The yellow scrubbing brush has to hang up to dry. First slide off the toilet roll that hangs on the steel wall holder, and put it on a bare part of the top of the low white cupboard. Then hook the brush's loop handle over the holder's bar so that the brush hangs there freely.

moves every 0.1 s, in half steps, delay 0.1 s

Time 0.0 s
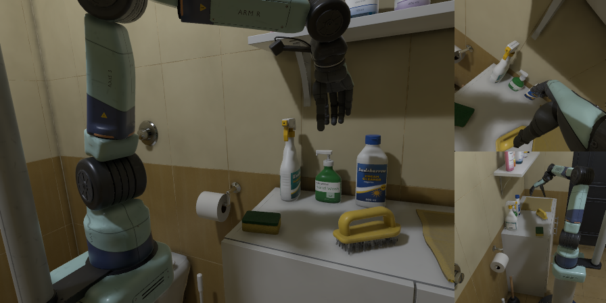C511 R557517409500600500548500588096t515488623i521606624m504606625r487607622l472604602e453449381

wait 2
Re502498512
hold
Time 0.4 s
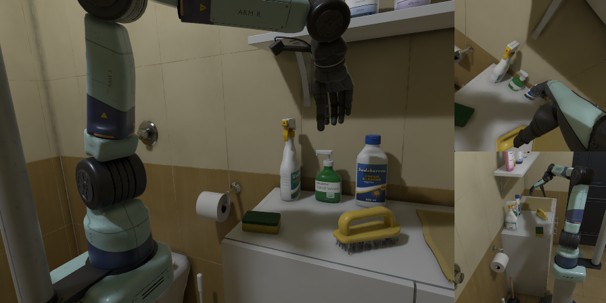C511 R557517409500600500548500588096t515488623i521606624m504606625r487607622l472604602e453449381

R495502504e496494526
R476512512498504501500
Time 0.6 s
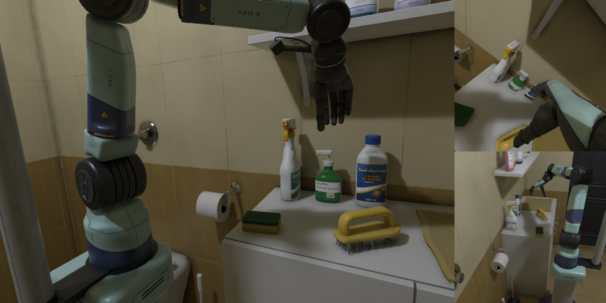C511 R557517409500600500548500588096t515488623i521606624m504606625r487607622l472604602e453449382

R453526523494508500500
R424544539489514497500
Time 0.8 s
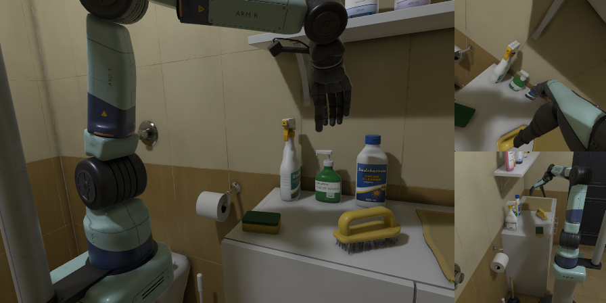C511 R555517410500600500548500587096t515488623i521606624m504606625r487607622l472604602e452449384

R405558553488518495500
R395568566488520489500
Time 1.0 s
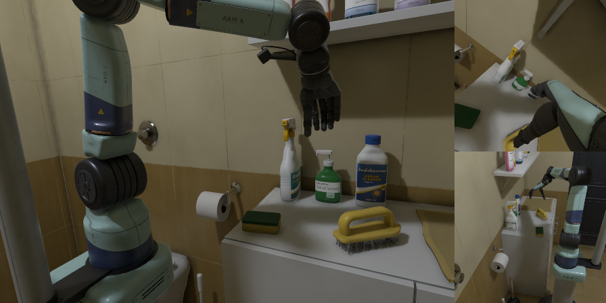C511 R549521413500600496552503585096t515488623i521606624m504606625r487607622l472604602e447447388

R395574573489520487500
R399576578490520482500
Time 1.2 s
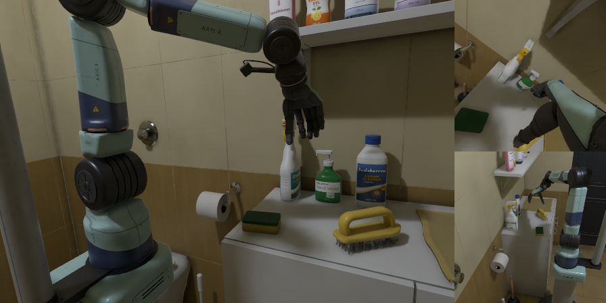C511 R541527418503600493557504582096t515488623i521606624m504606625r487607622l472604602e438446395

R402578583493518479500
R409578589497516476500
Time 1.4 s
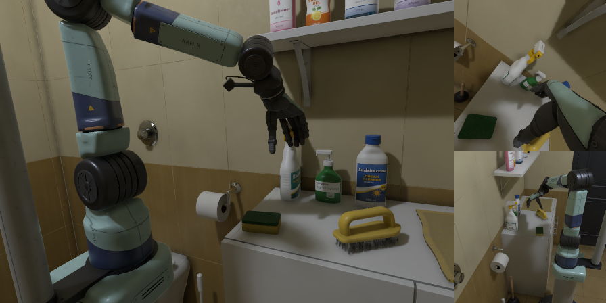C511 R533533424507599490562503579096t515488623i521606624m504606625r487607622l472604602e428445401

R412578593500514475500e406516540
R417576595505514475500
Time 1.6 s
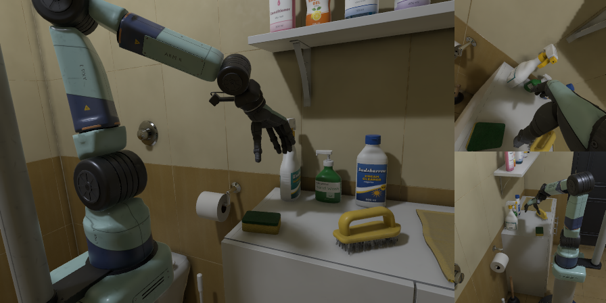C511 R525539432514598489565499576096t515488623i521606624m504606625r487607622l472604602e419446405

R419572597507512477500
R428562590510510478500
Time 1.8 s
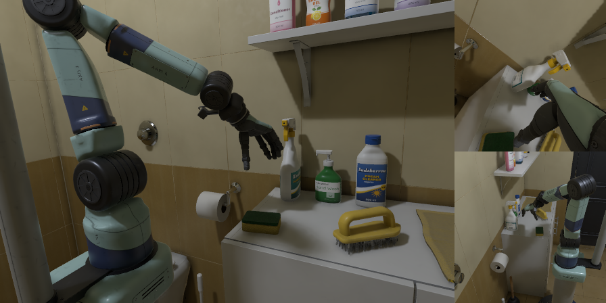C511 R519545439520597489568494573096t515488623i521606624m504606625r487607622l472604602e412448408

R437550579510508480500
R452538559508506485500
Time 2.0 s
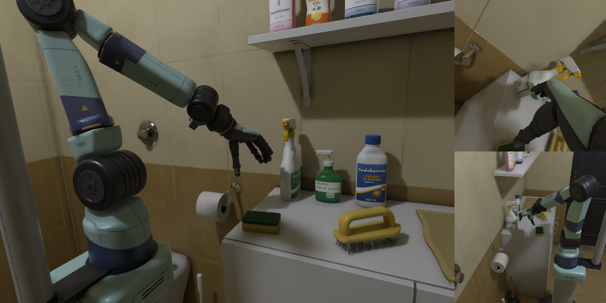C511 R513551447526596491569488571096t515488623i521606624m504606625r487607622l472604602e409448407

R462530546505504490500
R465528542506502492500e561488447
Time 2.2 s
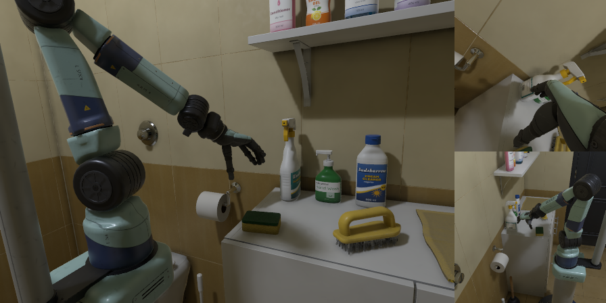C511 R509554452530595493570483569096t515488623i521606624m504606625r487607622l472604602e410448402

R459530551510502491500e572490461
R446540569512502486500
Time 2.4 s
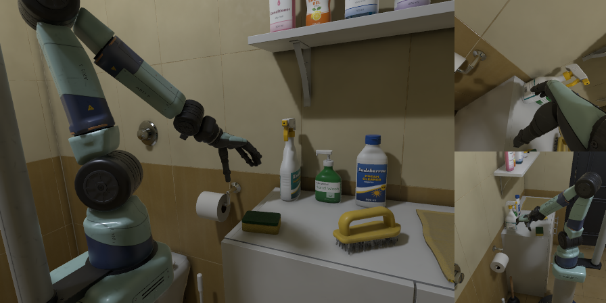C511 R507556455532594494570481569096t515488623i521606624m504606625r487607622l472604602e414447398

R429548589515502483500
R418552599518502478500
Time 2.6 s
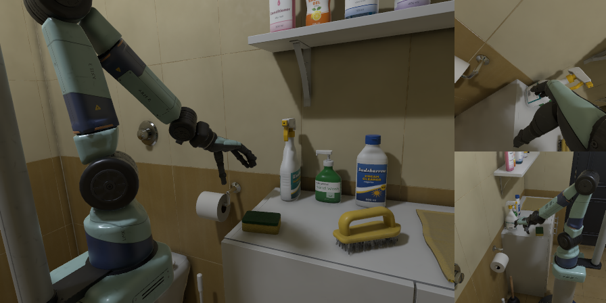C511 R503559461536593497570476567096t515488623i521606624m504606625r487607622l472604602e420446395

R412552601520502477500
R410554600521500474500
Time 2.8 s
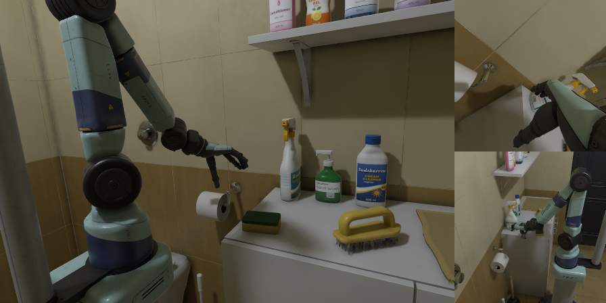C511 R496563469541591501569468565096t515488623i521606624m504606625r487607622l472604602e430445398

R407554596521498474500
R407558590521494473500
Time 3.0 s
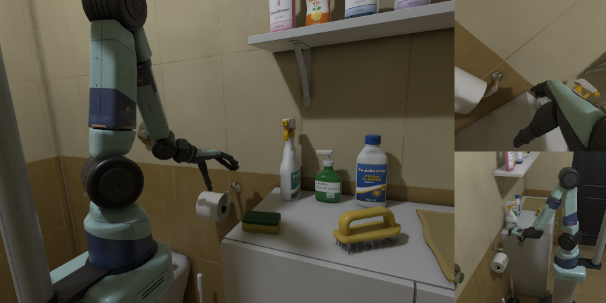C511 R489567477548588506566460563096t515488623i521606624m504606625r487607622l472604602e444446408

R405564586522492470500
R409572577523486468500
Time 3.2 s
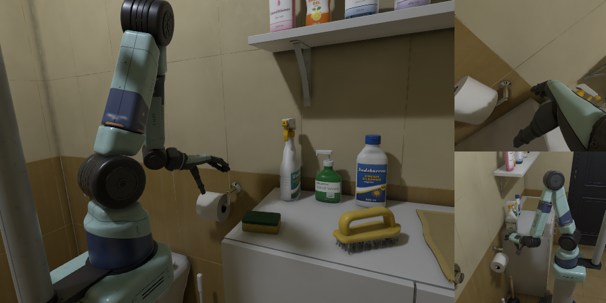C511 R482572485554583512562451561096t515488623i521606624m504606625r487607622l472604602e456452423

R415580569525480467500
R425586555526474469500e465660710
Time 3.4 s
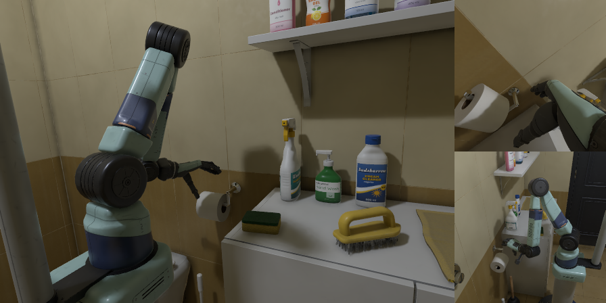C511 R474577491560577519555442560096t515488623i521606624m504606625r487607622l472604602e463462443

R438588543527470473500e423650677
R451578532525470480500e402624636
